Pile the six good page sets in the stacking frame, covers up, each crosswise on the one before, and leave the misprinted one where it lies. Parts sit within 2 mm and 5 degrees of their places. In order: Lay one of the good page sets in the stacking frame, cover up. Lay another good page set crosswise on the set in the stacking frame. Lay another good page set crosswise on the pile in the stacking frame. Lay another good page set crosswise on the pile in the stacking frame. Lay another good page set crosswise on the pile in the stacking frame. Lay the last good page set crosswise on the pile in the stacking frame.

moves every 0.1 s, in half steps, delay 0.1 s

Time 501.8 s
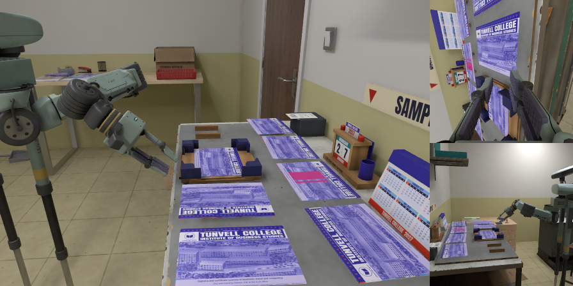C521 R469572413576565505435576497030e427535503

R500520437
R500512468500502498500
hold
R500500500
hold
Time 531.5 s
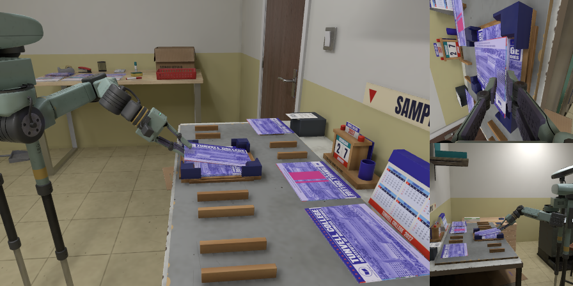C521 R475582463576565507436576494016e384547537

R492512499
R492502499
R488498500
R486496500
hold
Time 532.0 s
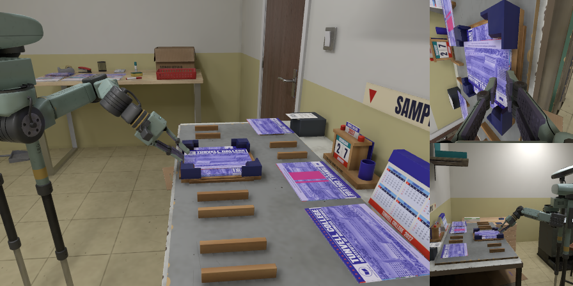C521 R473585463573568506432573493016e384547538

hold
hold
R501474492500500500503
R506448483500500500507
R521434462
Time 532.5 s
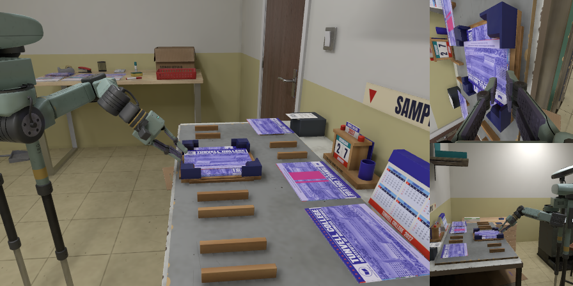C521 R472583462573568506432573493016e384546537

R538436440500500498505
R553448420500498498500
R560464413
R564476409500498498500
R566486410500498498503
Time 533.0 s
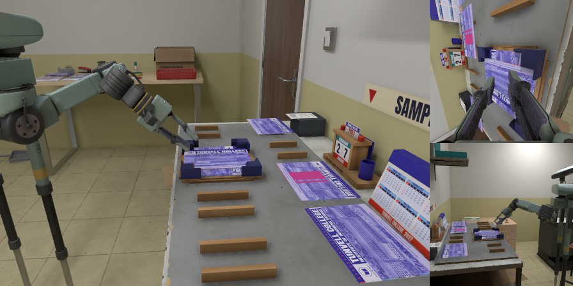C521 R482568446573568507433574493024e404534525

R566492408
R568496408501500496500
R566500412501500496500
R566502412501498496500
R568504412
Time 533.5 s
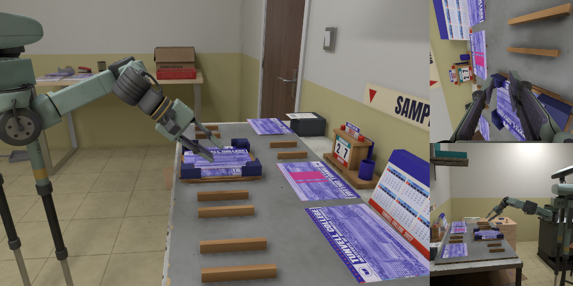C521 R498566425574566509434575492027e425529503

R568506412
R568508412500500498500
R568510412500500498503
R572512413
R571514416501500496500
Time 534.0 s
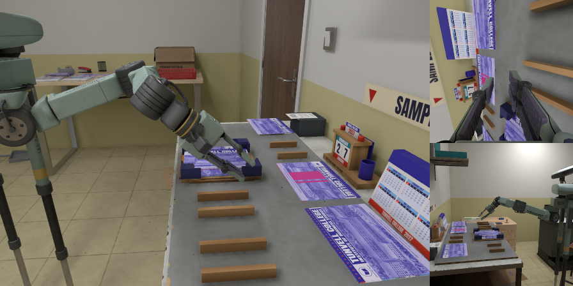C521 R517567399575566510435575492028e439530477

R572516414
R572518414
R573524417498500498500
R568526424
R559524437
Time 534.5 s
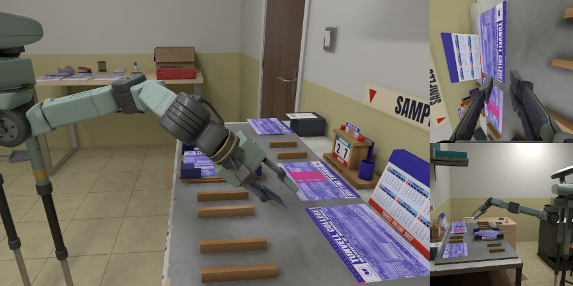C521 R535571376575565511436576491030e444537448

R544518453
R525512477
hold
hold
hold
